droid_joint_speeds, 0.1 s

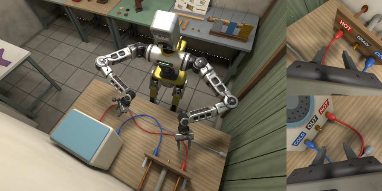R joints 103 35 -121 111 -119 86 -52, 480 -229 134, 40 -44 -80, -74 -68 0, 55. L joints 73 55 -85 107 -141 80 -93, 535 300 129, 56 30 -77, 47 -88 0, 55. Torso joints 443. Base. Camera 807 225 1172, -44 -28 -86, -41 91 -8

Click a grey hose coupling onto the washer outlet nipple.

[-0.04, 0.05, 0.06, 0.12, 0.24, 0.37, 0.63, 0.50, -0.04, 0.37, 0.07, 0.08, 0.07, 0.07, 0.18, 0.50, 0.000, 0.000, 0.000, 0.00]
